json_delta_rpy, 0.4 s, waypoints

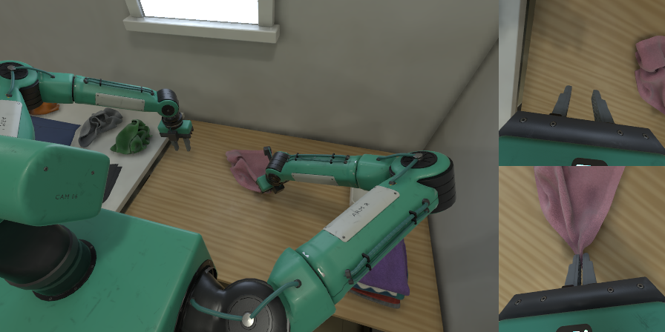R 560 -161 64, 23 22 -95, 69 -72 0, 4. L 605 192 153, 0 0 -100, 17 -99 0, 36. Base. Camera 16 -287 871, 60 22 -77, 28 -96 -5

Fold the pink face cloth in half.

{"right": {"position": {"x": -55.0, "y": -33.6, "z": -0.1}, "rotation": {"roll": 0.4, "pitch": -1.6, "yaw": 3.6}, "grip": 0.00}, "left": {"position": {"x": 0.2, "y": -0.3, "z": 0.1}}, "base": {"forward": 0.0, "left": -0.1, "turn_left": 0.0}}
